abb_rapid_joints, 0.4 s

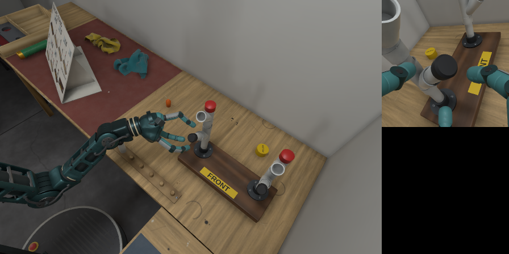R joints 22 12 112 -26 -28 168, 561 -299 212, 49 -76 -42, -69 -5 -72, 67, tips 0 -49 153, 33 19 153, -34 20 152. Torso joints 612. Base. Camera 227 -518 832, 50 30 -81, 58 -81 6
MoveAbsJ [21.7,12.1,112.0,-26.2,-28.2,168.0], vmax, fine, tool0;
g_MoveTo 67.3;
Set_thumb [0.0,-48.5,153.0];
Set_index [33.1,19.1,152.7];
Set_middle [-33.8,19.5,152.3];
Set_torso [612.4];
Set_base [0.0,0.0,0.0];

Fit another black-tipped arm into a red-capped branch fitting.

MoveAbsJ [6.6,6.5,127.2,-35.3,-51.0,163.9], vmax, fine, tool0;
g_MoveTo 73.7;
Set_thumb [0.0,-46.1,152.8];
Set_index [38.5,22.4,152.6];
Set_middle [-38.2,22.0,152.9];
Set_base [0.2,0.0,0.0];
